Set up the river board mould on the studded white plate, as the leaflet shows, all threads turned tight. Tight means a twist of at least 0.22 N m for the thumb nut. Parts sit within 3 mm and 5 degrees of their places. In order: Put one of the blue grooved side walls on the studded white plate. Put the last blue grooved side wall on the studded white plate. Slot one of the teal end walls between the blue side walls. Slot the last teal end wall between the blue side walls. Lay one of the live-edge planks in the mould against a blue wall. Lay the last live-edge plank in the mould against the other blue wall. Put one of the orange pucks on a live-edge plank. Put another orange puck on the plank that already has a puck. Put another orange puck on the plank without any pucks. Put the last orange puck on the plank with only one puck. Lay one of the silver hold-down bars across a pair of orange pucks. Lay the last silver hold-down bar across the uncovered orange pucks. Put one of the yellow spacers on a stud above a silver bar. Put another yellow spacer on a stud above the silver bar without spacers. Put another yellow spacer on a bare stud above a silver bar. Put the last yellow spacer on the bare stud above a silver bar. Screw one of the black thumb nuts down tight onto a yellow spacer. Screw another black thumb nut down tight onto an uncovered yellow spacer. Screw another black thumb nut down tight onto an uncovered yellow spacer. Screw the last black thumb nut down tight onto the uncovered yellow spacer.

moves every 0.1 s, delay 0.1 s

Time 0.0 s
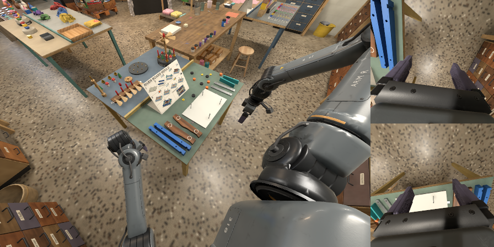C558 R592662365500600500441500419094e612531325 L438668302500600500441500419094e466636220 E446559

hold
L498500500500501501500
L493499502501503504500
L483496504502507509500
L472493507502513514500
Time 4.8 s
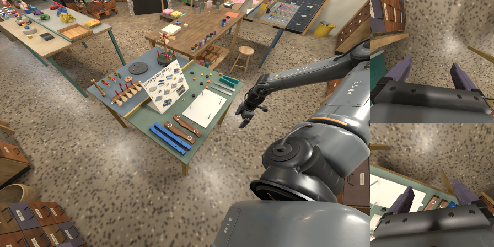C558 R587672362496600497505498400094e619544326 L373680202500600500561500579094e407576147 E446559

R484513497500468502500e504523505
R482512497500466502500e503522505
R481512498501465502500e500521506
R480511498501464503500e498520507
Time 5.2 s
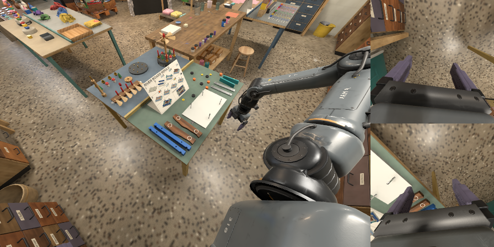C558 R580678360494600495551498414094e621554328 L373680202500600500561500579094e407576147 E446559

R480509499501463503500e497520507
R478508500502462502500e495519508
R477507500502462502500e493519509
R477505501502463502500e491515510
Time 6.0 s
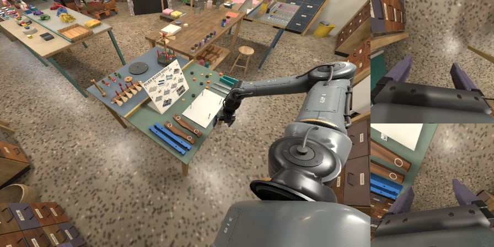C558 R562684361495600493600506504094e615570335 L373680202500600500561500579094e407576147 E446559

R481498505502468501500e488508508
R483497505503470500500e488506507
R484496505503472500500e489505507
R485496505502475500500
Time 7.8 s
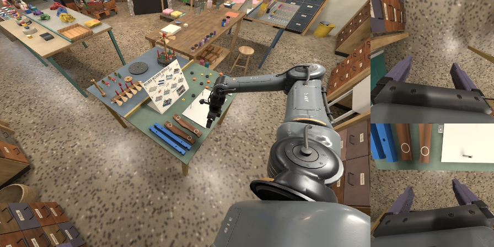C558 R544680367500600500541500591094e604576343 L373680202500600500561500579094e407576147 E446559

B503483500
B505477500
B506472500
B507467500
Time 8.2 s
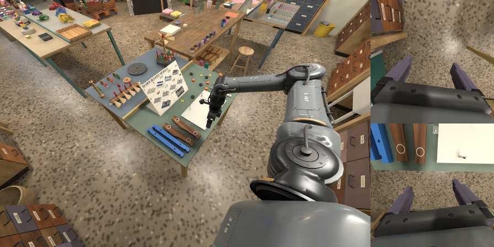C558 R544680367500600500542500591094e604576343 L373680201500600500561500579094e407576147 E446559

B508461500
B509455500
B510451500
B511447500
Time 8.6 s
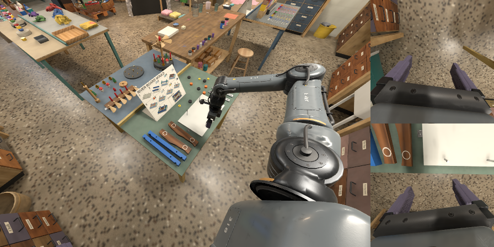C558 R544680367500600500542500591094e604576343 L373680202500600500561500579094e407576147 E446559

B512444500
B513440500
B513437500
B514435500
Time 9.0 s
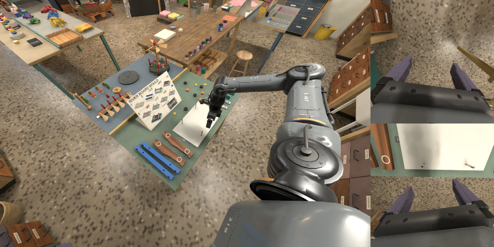C558 R544680367500600500542500591094e604576343 L373680202500600500561500579094e407576147 E446559

B514433499
B514431499
B515430500
B515430500
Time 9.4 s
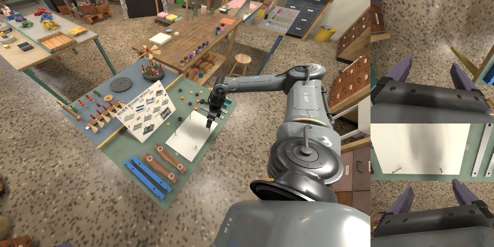C558 R544680367500600500542500591094e604576343 L373680202500600500561500579094e407576147 E446559

B515430500
B514431500
B514432500
B514434500
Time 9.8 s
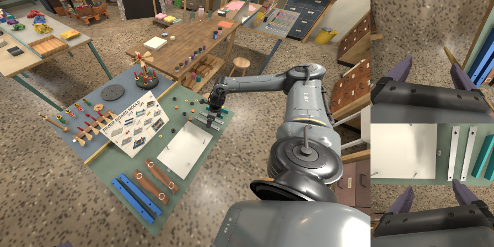C558 R544680367500600500542500591094e604576343 L373680202500600500561500579094e407576146 E446559

B514437500
B513440500
B512443500
B511447500
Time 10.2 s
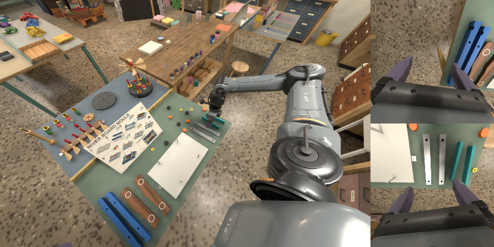C558 R544680367500600500542500591094e604576343 L373680202500600500561500579094e407576146 E446559

B510451500
B509455500
B508460500
B507466500
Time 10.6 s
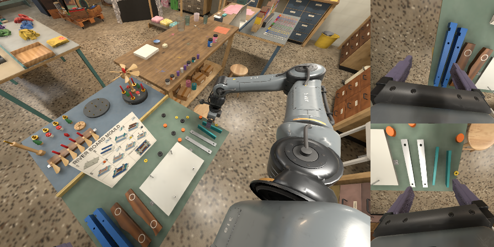C558 R544680367500600500542500591094e604576343 L373680202500600500561500579094e407576146 E446559

B506472500
B505477500
B504483500
B502489500
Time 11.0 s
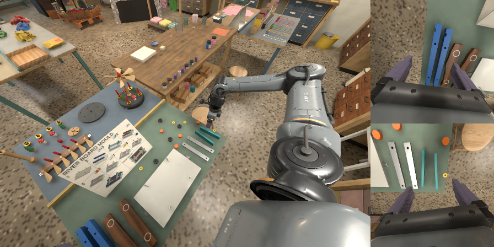C558 R544680367500600500542500591094e604576344 L373680202500600500561500579094e408576148 E446559

hold
hold
hold
hold
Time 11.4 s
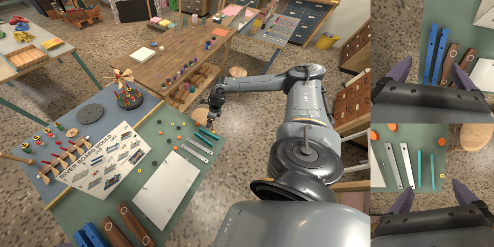C558 R544680367500600500542500591094e604576343 L373680202500600500561500579094e407576147 E446559

hold
hold
hold
R500501500 L500501500
R500506500e500506500 L500506500e500506500
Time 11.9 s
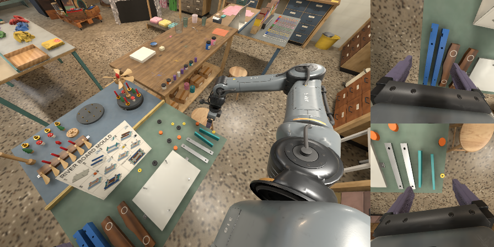C558 R544680367500600500542500591094e604576343 L373680202500600500561500579094e407576147 E446559

R500512500e500512500 L500512500e500512500
R501512500e500513500 L501513500e500513500
R500506500e501507500 L500506500e500507500
hold
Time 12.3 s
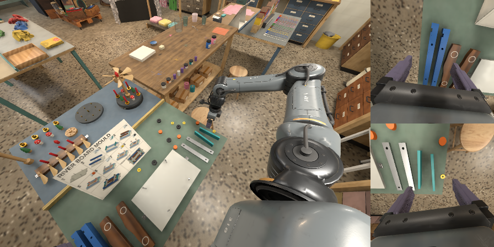C558 R544680367500600500542500591094e604576343 L373680202500600500561500579094e407576147 E446559

hold
hold
hold
E501500
E514503
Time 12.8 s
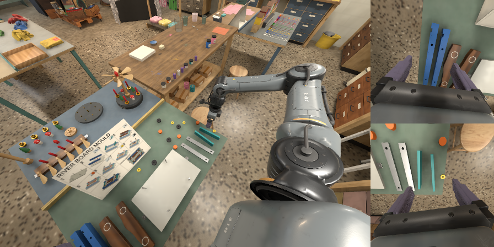C558 R544680367500600500542500591094e604576343 L373680202500600500561500579094e407576147 E446559

E541508
E575515
E603520
E618523
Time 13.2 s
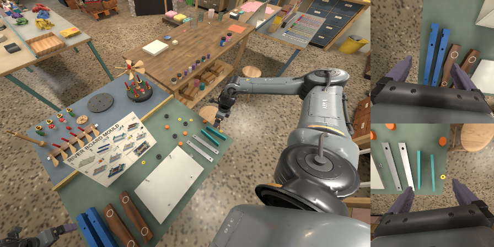C559 R556679362500600500550500586094e614575333 L370679215500600500569500573094e399576157 E452560

E614523
E593519
E559512
hold
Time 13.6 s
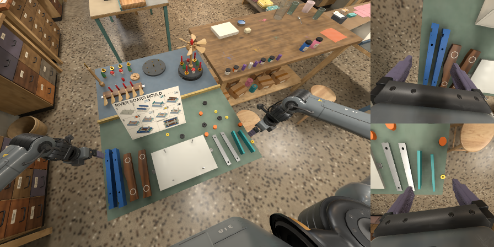C565 R612678318500600500587500549094e646574263 L377678286500600500596500528094e372575221 E483566

hold
hold
hold
hold
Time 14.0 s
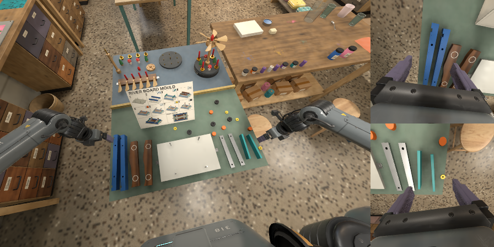C567 R620678307500600500592500540094e648574249 L382678299500600500598500518094e371574235 E488567

hold
L500508500500500500460
L499518500500500500460
L499530500500500500460
L498538500500499500500
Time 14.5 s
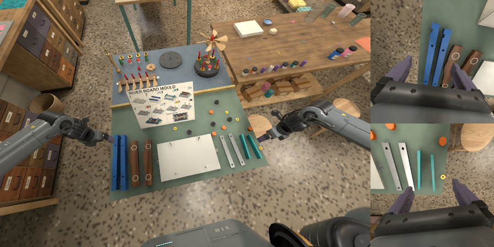C567 R620678307500600500592500540094e648574249 L382683299500600500598500518094e371576236 E488567

L498533500500499500460
L499522500501500500463
L499510500
hold
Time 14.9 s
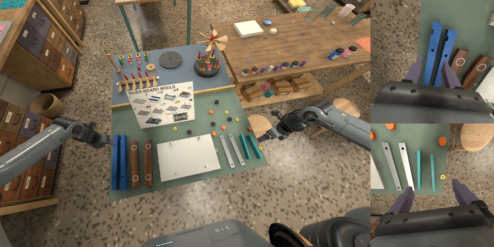C567 R620678307500600500592500540094e648574249 L381696299500600500598500518040e374583239 E488567

L500500500
hold
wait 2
L501504496
L502509490
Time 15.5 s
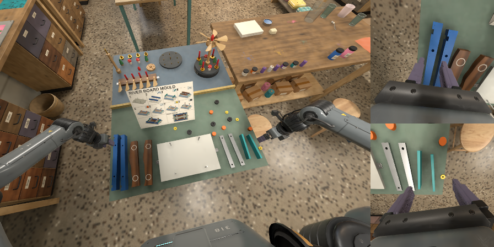C567 R620678307500600500592500540094e648574249 L381696299500600500598500518039e374583239 E488567

L503516481
L504522474
L505525472
L505525475
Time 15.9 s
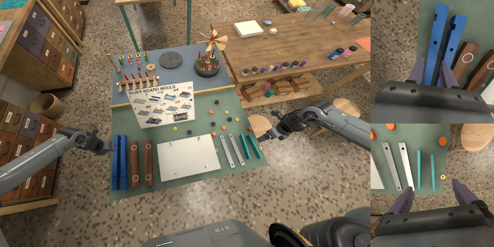C567 R620678307500600500592500540094e648574249 L383703291500600500598500518039e372586235 E488567

L504524484500500500500
L502524492
L501520498
L500514500
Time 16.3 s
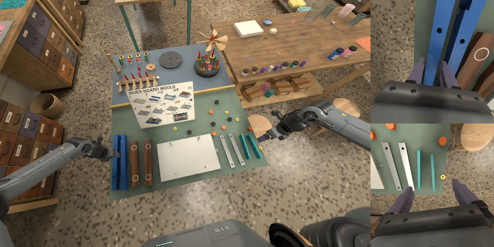C567 R620678307500600500592500540094e648574249 L384715284500600500598500518039e373591233 E488567

L499507500
hold
hold
L500499501500500500461
L500500501
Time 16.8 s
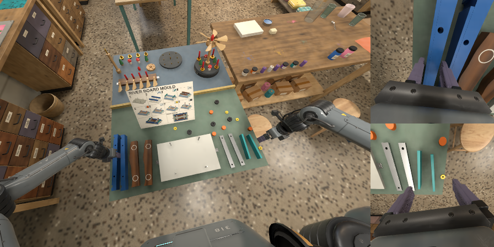C567 R620678307500600500592500540094e648574249 L384718284500600500598500518039e374593234 E488567

hold
hold
hold
hold
hold
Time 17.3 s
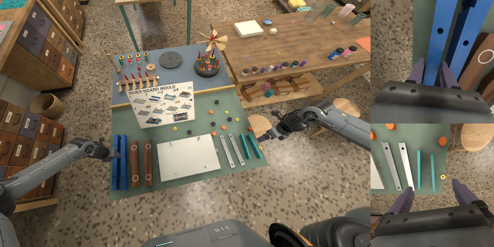C567 R620678307500600500592500540094e648574249 L384718284500600500598500518039e374593234 E488567

hold
hold
hold
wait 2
R500505500500501500460 L500493500e498493501
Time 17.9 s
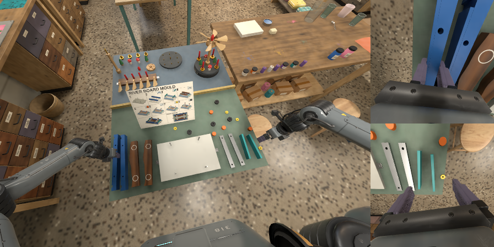C567 R620678307500600500592500540094e648574249 L384718284500600500598500518028e374593234 E488567

R500512501500502500460 L501484500
R500522502500504500460 L504470501
R500530503500505500500 L509460502
R500534503501506500460 L517463504499499500500
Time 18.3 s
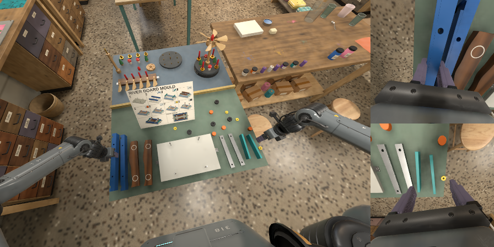C567 R620685307500600499594500535075e647576251 L386708284500600500598500518028e372589232 E488567

R500533503501506500468 L522473504499497500500
R501524502500504500500 L522484503500491500500
R501515500500502500500 L520490503500485500500
R500507500 L524494504500483500500
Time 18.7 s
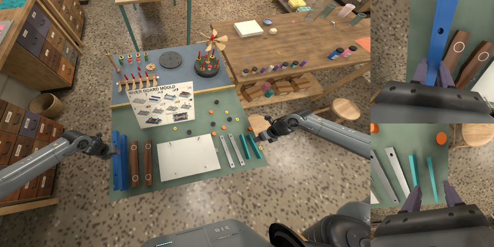C567 R620697308500600500596500529049e645581256 L394698285499600500596500529028e370584231 E488567

L532494506500483500500
L538495506499483499500
R500499501 L540495506499483499500e512503521
L541495506499483500500
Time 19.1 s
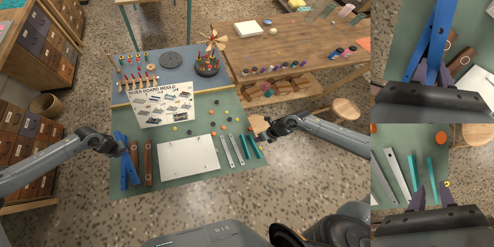C567 R620698308500600500596500528035e644582256 L409696287500600500585500553028e373586236 E488567

L541494507500483500500
L542494506500483500500
L542494506499483500500
L542494506499483499500
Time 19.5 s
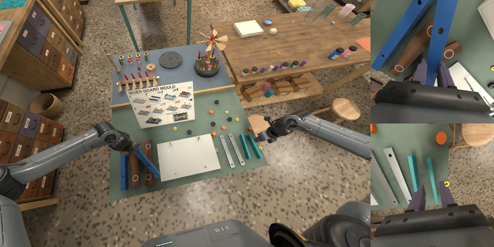C567 R620698308500600500596500528035e644582257 L428694290499600500567500574028e379589246 E488567

L541495506500483499500
L541495506500483500500
L542494506499483500500
L542494506499483499500e527506522
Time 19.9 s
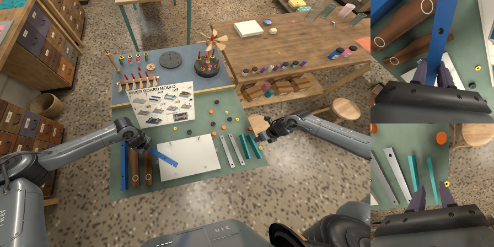C567 R620698308500600500596500528035e644582257 L446692293499600500545501589028e389593255 E488567

L541494507500483499500e528499523
L541494506500483500500e531493525
L542494506500483500500e534490525
L541495507500483499500e534494521
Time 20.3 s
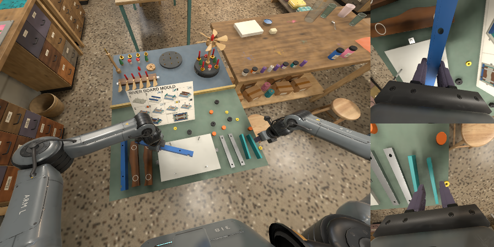C567 R620698308500600500596500528035e644582257 L462691295500600499522501597028e402594266 E488567

L541495506500483499500e536496519
L540494506500483500500e536495517
L539494506500484499500e535497514
L532498505500486499500e529497510
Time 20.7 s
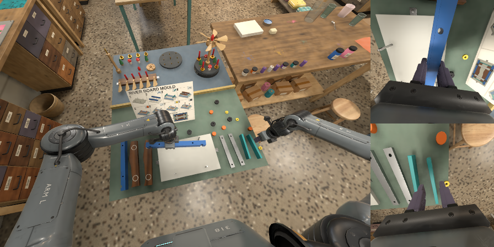C567 R620698308500600500596500528035e644582257 L483689298500600499492501600028e418591275 E488567

L523502503500490499500e523495508
L512507502501495499500
L504511501
L500508500500500500500
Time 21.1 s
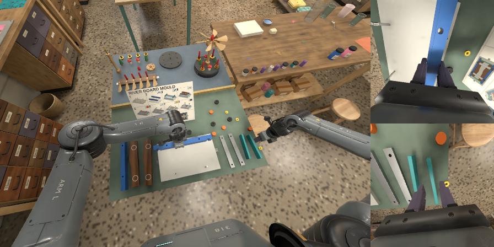C567 R620698308500600500596500528035e644582256 L491690300500600500480500598028e428590278 E488567

hold
hold
hold
L501499504
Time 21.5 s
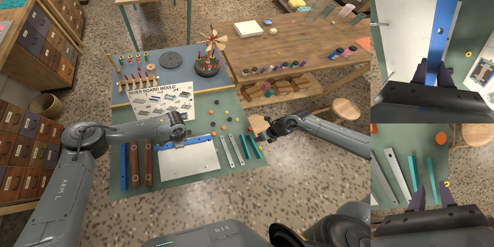C567 R620698308500600500596500528035e644582256 L491693300500600500480500598028e429592278 E488567

L502499508
L504499514
L505500517
L505500515
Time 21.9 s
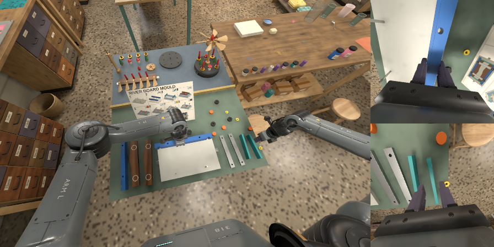C567 R620698308500600500596500528035e644582257 L493693304500600500480500598028e431592278 E488567

L504500510
L502502505
L500504501
L500505500
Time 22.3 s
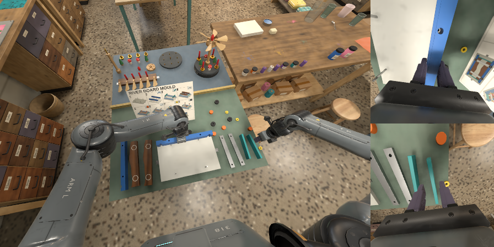C567 R620698308500600500596500528035e644582257 L494694308500600500480500598028e435592279 E488567

L500506500
L500506500
L500505500
L500502501
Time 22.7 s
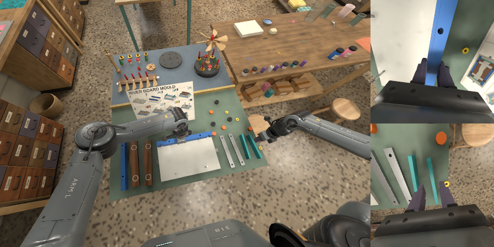C567 R620698308500600500596500528035e644582257 L494697307500600500480500598028e436594278 E488567

hold
hold
hold
L500504500
L500510500
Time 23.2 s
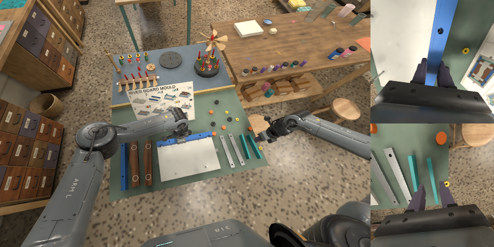C567 R620698308500600500596500528035e644582257 L494698308500600500480500598028e436594278 E488567

L500518500
L500524500
L500525500
L500523500e511510498
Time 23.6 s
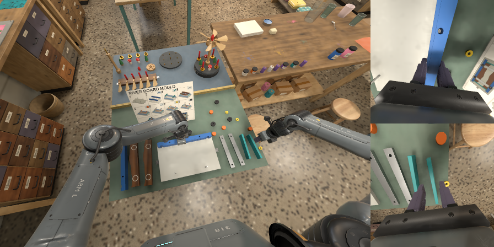C567 R620698308500600500596500528035e644582257 L494704308500600499480500598028e438599277 E488567

L500516501e509507499
L500510501500499500516
L500505500
hold
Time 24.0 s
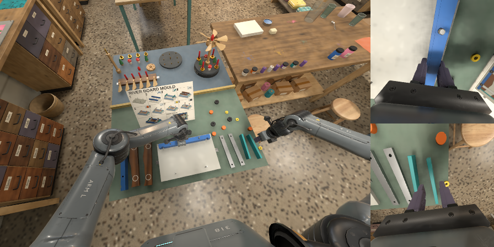C567 R620698308500600500596500528035e644582257 L494713308500600500480500598028e442603276 E488567

hold
hold
hold
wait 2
L500501500500500500500
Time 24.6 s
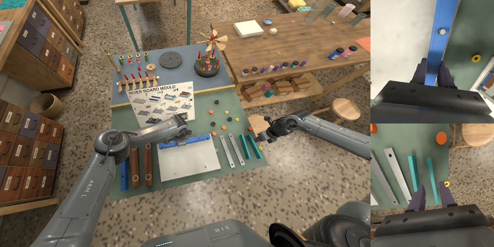C567 R620698308500600500596500528035e644582257 L494714308500600500479500598035e442603275 E488567

hold
hold
hold
L500492500
L498482499
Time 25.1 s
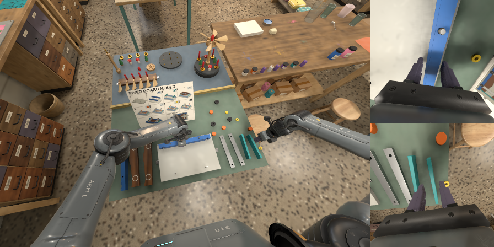C567 R620698308500600500596500528035e644582257 L494714308500600500479500598044e442603275 E488567

L491472496
L485467492500499500500
L483475491500494500500
L483487490500489500500
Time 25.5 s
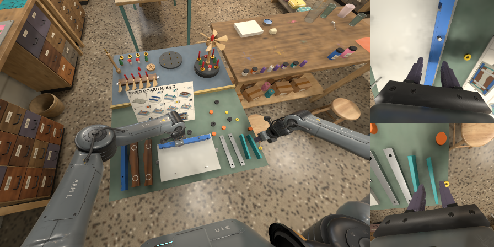C567 R620698308500600500596500528035e644582256 L490703306500600500479500598044e434597277 E488567

L479494487500485500500
L473497484499483500500e469499491
L467498482499482500500e464498488
L463498480500481500500e460499484
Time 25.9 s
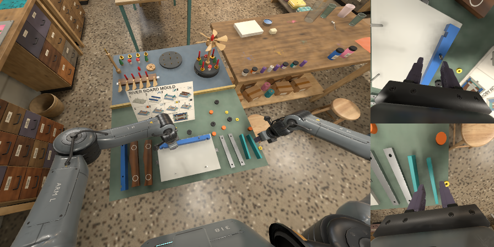C567 R620698308500600500596500528035e644582257 L479699299500600500455500589044e421596274 E488567

L462498478500481500500
L462498478500481500500
L462498478500482500500
L462498478499482500500
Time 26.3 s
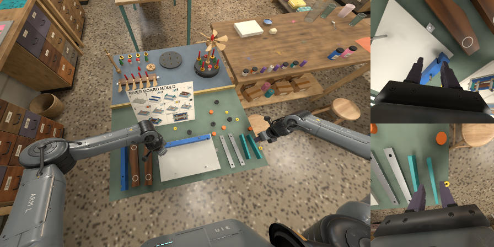C567 R620698308500600500596500528035e644582256 L464698291500600500434500575044e403596266 E488567

L462498478499481500500e466495474
L462498479500481500500e467493472
L462498479500481500500
L462498478500481500500
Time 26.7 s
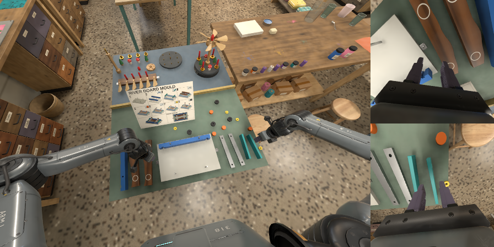C567 R620698308500600500596500528035e645582256 L445697280500600500413500549044e388594253 E488567

L462498478500482500500
L462498478500482500500
L462498478500481500500
L462497479500481500500e481489463
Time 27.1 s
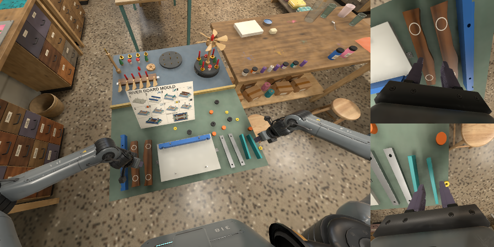C567 R620698308500600500596500528035e645582256 L430696271500600500404500526044e375591237 E488567

L462497479500481500500e482486462
L463498479500482500500
L464498479500483500500
L468499482499484500500
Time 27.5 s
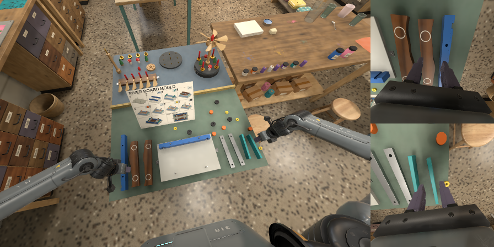C567 R620698308500600500596500528035e644582257 L411695260500600500400500494044e366586219 E488567

L478502488500489500500
L488504494500494500500
L496504497
hold
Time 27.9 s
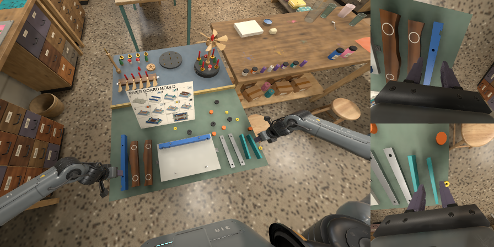C567 R620698308500600500596500528035e644582257 L403696256500600500402500479044e364584209 E488567

L500500500
hold
L500500501
L499504505
L498509510
L497516518
